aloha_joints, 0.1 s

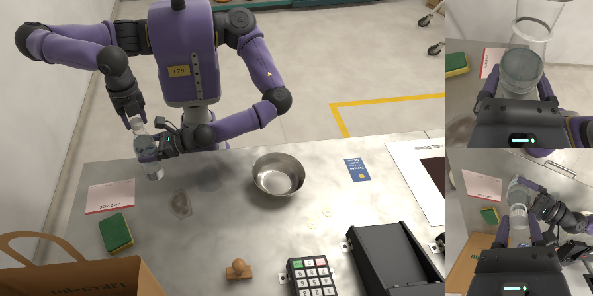R joints 130 49 -108 120 -66 87 -139, 299 -134 226, 0 0 -100, -43 90 0, 32. L joints 65 26 -90 101 124 -19 -66, 301 -137 117, -7 -96 -26, -100 7 0, 60. Torso joints 390. Camera 869 67 766, -64 2 -76, 8 100 -5
[1.138, 0.449, -1.563, 1.765, 2.168, -0.323, -1.146, 0.88, 2.262, 0.860, -1.887, 2.102, -1.149, 1.517, -2.420, 0.48, 0.390]

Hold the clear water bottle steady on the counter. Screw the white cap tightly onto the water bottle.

[1.134, 0.448, -1.561, 1.763, 2.169, -0.324, -1.149, 0.77, 2.242, 0.870, -1.897, 2.121, -1.174, 1.500, -2.415, 0.36, 0.390]
